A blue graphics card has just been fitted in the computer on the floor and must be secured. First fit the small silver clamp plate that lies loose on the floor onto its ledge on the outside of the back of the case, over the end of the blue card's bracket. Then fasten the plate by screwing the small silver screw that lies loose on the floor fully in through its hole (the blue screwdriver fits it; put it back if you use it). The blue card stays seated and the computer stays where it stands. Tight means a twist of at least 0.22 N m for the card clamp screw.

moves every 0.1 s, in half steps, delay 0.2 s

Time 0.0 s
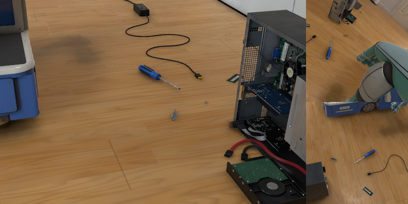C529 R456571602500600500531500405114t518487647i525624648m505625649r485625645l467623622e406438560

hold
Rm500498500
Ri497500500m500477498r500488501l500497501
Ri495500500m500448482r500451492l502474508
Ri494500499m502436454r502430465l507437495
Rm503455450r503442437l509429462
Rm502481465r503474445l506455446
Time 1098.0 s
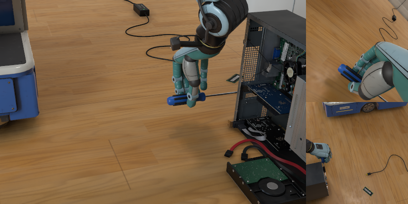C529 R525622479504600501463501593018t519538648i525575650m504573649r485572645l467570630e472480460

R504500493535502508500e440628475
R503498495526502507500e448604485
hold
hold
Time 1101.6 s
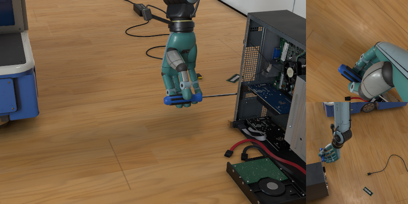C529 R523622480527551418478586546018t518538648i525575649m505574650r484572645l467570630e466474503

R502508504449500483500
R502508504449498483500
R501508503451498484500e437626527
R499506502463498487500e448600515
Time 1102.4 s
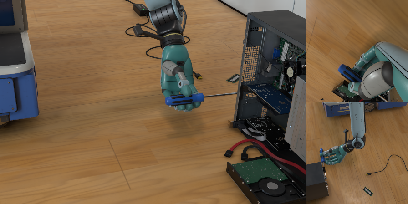C529 R523623480532507405492600505018t518538648i525575649m505574650r484572645l467570630e452501511

hold
R503498499500498500500t500519494m500494498
R504498500
R504498500500498500500
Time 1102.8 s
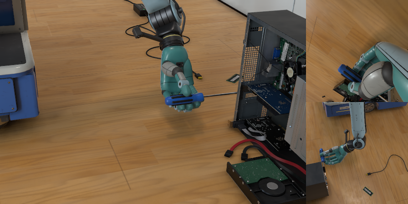C529 R523623480532506405492600503018t518538648i525575649m505574650r484572645l467570630e452502511

hold
R500500500
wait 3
R499500502
hold
hold
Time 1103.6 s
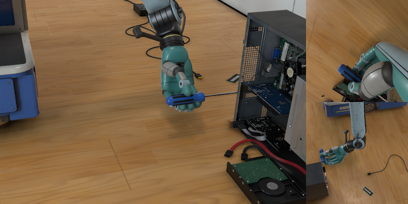C529 R524623480533506406492600503018t518538648i525575649m504574650r484572645l467570630e452501511

R500500500
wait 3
R504500500
R506500501
R506500501
hold
hold
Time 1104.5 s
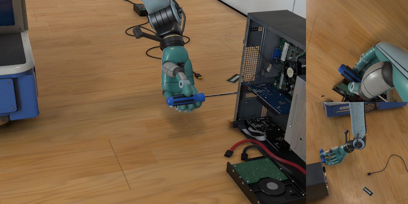C529 R524623480533506406492600503018t518538648i525575650m504574650r484572645l467570630e452502511

hold
R506498494501494498500
R506498490503488499500
R506496487511488502500
R505492491522492506500
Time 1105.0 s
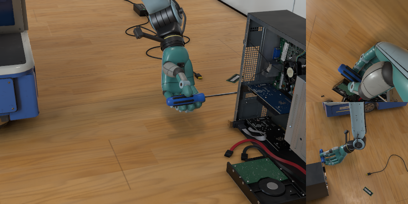C529 R524623480534506406492600503018t519538648i525575650m504573650r484572645l467570630e452501511

R505490496531496510500
R504488500533502511500
R503488514527512510500
R502490527516522505500
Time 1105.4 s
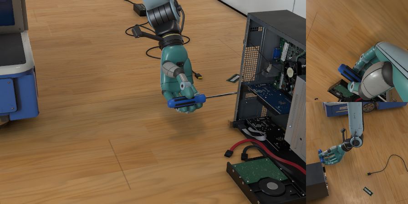C529 R525623479538517409488598513018t519538648i525575650m504573650r484572645l467570630e456491509

R501496529497522501500
R502502520482514496500
R503506511470506491500
R505506503467500489500
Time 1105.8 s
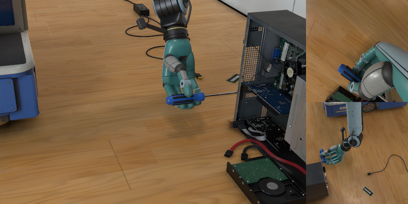C529 R524622482529524407487597521018t519538648i525575649m504573650r484572645l467570630e457491510

R505504489473488490500
R507502476486478492500
R507498476504478498500
R505494484518484504500
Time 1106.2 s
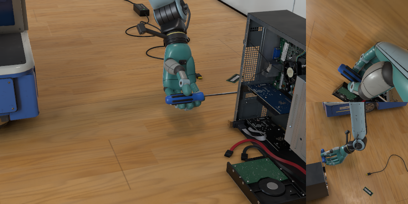C529 R524623481530508405491599506018t519538648i525575650m504573650r484571644l467570630e452501511

R504490493530492509500
R504488500533500511500
R503490514527512510500
R502492527515522507500
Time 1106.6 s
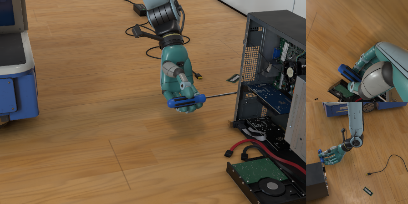C529 R525623479538516409488598513018t519538648i525575650m504573650r484571644l467570630e456490509

R502496527497522501500t498518494r501498499
R502500520482514496500
R503504511470506491500
R504506505467500489500
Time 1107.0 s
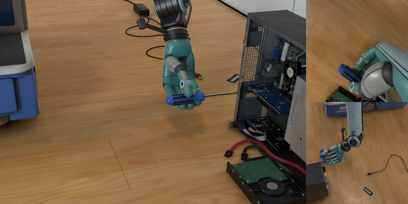C529 R524622482529524407487597521018t519538648i526575650m505573650r485572644l467570630e458491510

R504504498473494490500
R504502490484488492500
R504500490
hold
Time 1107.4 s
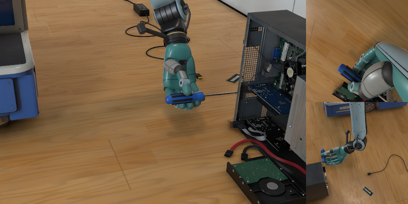C529 R524623482529508405491599506018t519538648i526575650m504573650r485572644l467570630e453502512

R504498498
hold
hold
hold
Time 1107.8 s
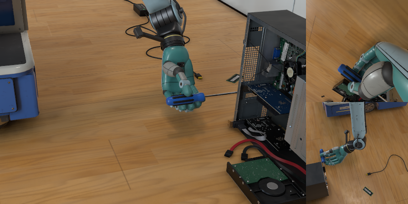C529 R524623480532506406492600503018t519538648i525575650m504573650r485572644l467570630e452502512

R504500509501504498500
R502502515504510498500
R502500515513510498500e520478505
R504496509522506502500e538438500
R504492505532502506500
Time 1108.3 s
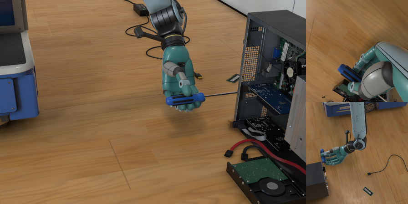C529 R524623481530506405493600504018t519538648i526575650m504573650r485572644l467570630e452502512

R506488499534498509500
R506484487526490511500
R507484474514482511500
R507488476495480504500
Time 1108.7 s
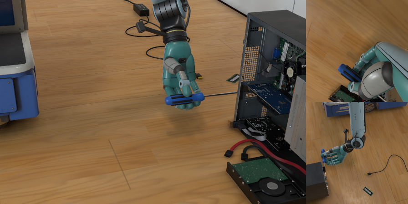C529 R524623482529523407489597520018t519538648i526575650m505573650r485572644l467570630e459489511

R507496485480486497500t498519494r500499500
R505502496470494491500
R503506502467500489500
R502508515475510487500
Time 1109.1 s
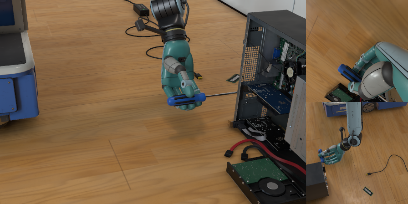C529 R525622479536518409486598514018t519538648i526575650m504574650r485572645l467570630e459489510

R499510528488518488500
R499506528506518494500
R502500520521512501500
R504494509530504504500
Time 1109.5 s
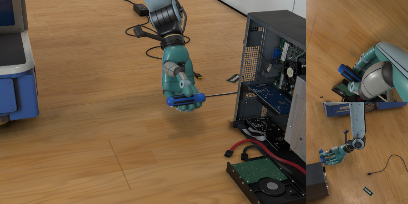C529 R524623481530508405492600506018t519539648i525575650m504574650r485572645l467570630e454500512

R504490500534500507500
R506486487527490510500
R509484475513482510500
R507488476494480506500
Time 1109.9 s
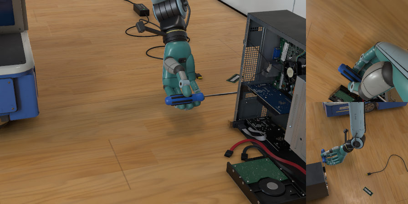C529 R524623482529523407489597520018t519539648i526575650m504574650r485572645l467570630e459489511

R507496485480486497500
R505502496470494491500
R503506502467498489500
R504506509474504489500
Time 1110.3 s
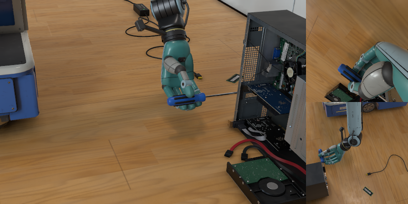C529 R525622479536518409486598514018t519539648i526575650m504574650r485572645l467570630e459489510

R501506514485508491500
R501502514494508494500
R503500511498506496500
hold
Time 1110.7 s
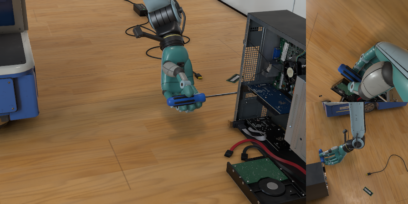C529 R524623480534506406491600503018t519539648i526575650m504574650r485572645l467570630e454499512

hold
hold
hold
R505494496499494502500t497518494r500498499
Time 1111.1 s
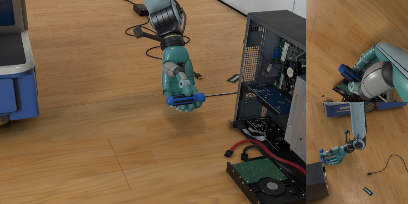C529 R524623480533505406492600503018t519539648i526575650m504574650r485572645l467570630e454500512

R506492490501490506500
R507490488512490507500
R505488491523494509500
R505488496530498512500e533416481
R504488500533502511500
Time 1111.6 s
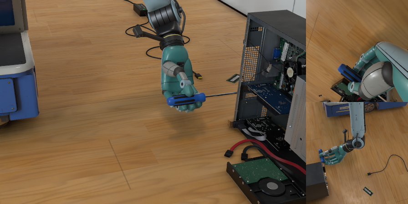C529 R524622479536510407488599506018t519538648i525575650m504574650r485572644l467570630e456495511

R502498513528510503500
R501506524518518494500
R501512524499518490500
R503510518484514488500
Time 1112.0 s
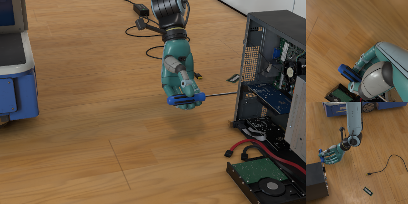C529 R524622480533525409486597521018t518538648i525575650m504574650r485572644l467570630e460486509

R504510509472506488500
R504508505467502489500
R503508495474492489500
R507506485487486490500
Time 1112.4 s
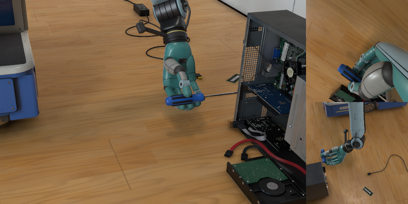C529 R524624482528516405492599514018t519538648i525575650m504574650r485572644l467570630e457493511

R507500485505484496500
R505496489520488503500
R505492496530492509500
R504488498533498511500m501493497r500499500
